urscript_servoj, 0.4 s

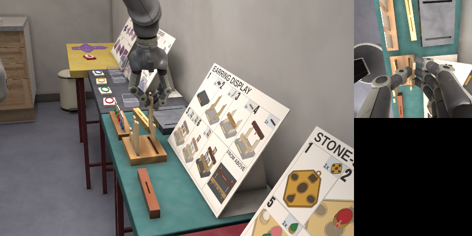R joints -11 31 -12 117 19 32 -13, 567 36 958, 12 11 -99, 95 -30 9, 1, tips 0 -14 176, 30 11 178, 0 11 178, -30 12 178. Torso joints 844. Base. Camera 127 -923 1338, 45 81 -38, 88 -47 4
servoj([-0.1934, 0.5437, -0.2064, 2.0457, 0.3250, 0.5547, -0.2231])
rq_move(253)
set_thumb([0.000, -0.014, 0.176])
set_index([0.030, 0.011, 0.178])
set_middle([0.000, 0.011, 0.178])
set_ring([-0.030, 0.012, 0.178])
set_torso([0.844])
set_base([0.000, 0.000, 0.0000])

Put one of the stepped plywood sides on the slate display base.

servoj([-0.5898, 0.6370, -0.4782, 1.8925, 0.3586, 0.6592, 0.4323])
rq_move(254)
set_thumb([0.000, -0.004, 0.172])
set_index([0.030, 0.007, 0.177])
set_middle([0.000, 0.006, 0.176])
set_ring([-0.030, 0.008, 0.177])
set_torso([0.843])
